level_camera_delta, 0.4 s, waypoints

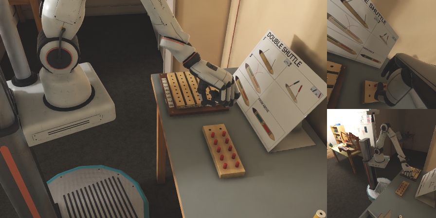R 213 718 839, 14 96 -24, 94 -20 -28, 9, tips 25 45 155, 25 89 157, 9 62 105, -14 57 94, -31 56 85. Camera 834, 1 66 76, 100 -2 0

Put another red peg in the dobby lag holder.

R506527450476504521499t500500500i500499500m500500500r500500500l501500499
